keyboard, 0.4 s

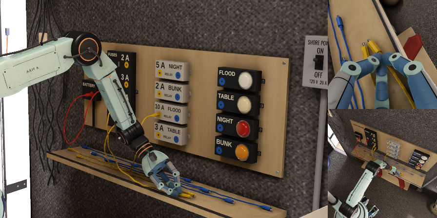R 52 565 1667, 62 67 -41, -65 73 21, 0, tips 0 -7 149, 7 3 149, -7 3 149. Base. Camera 583, 0 18 98, 100 -2 0

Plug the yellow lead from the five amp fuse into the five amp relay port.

> a8 r28 w6 index -1 0 0
